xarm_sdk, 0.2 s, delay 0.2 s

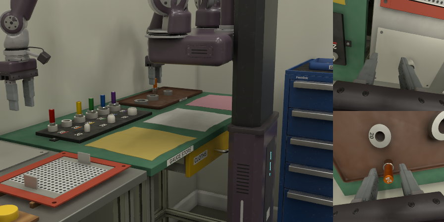R 449 -519 903, 1 0 -100, 11 99 0, 44. L 409 410 990, -1 -1 -100, 11 99 -1, 44. Base. Camera -466 1356 1262, 40 -88 -23, -91 -41 -1
right.set_servo_cartesian([448.7, -519.2, 902.9, 179.8, 0.4, 173.9])
right.set_gripper_position(401)
left.set_servo_cartesian([409.2, 410.0, 990.0, -179.5, -0.4, 173.7])
left.set_gripper_position(400)
base.move(0.0, 0.0, 0.0)

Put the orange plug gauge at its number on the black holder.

right.set_servo_cartesian([449.2, -519.6, 889.3, 180.2, 0.6, 173.9])
base.move(0.1, -0.1, 0.0)
